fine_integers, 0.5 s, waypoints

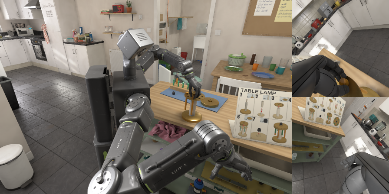R 314 -474 1024, 0 0 -100, 100 0 0, 81, tips 13 -10 103, 18 89 104, 3 90 105, -11 90 102, -24 88 86. L 450 83 1012, 1 0 -100, -52 86 -1, 14, tips 13 -25 105, 20 -52 106, 6 -52 106, -9 -36 47, -18 -35 43. Base. Camera 10 -772 1476, 14 88 -45, 99 -16 -1
31353,-47409,102369,-22193,-22197,1,8060,1253,-1035,10329,1775,8899,10427,330,8962,10528,-1055,8990,10218,-2367,8784,8576,44961,8309,101228,-8383,30139,-58,1391,1267,-2542,10482,2025,-5165,10557,556,-5221,10591,-884,-3570,4714,-1823,-3496,4257,0,0,0

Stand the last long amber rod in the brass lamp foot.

31339,-47422,102348,-22203,-22201,7,8060,1252,-1034,10329,1776,8898,10428,330,8961,10529,-1056,8989,10218,-2367,8783,8577,44930,8293,100961,-8380,30133,-54,2193,1263,-2204,10476,2001,-5569,10558,557,-5617,10583,-884,-3471,4964,-1823,-3496,4357,0,-3,-3
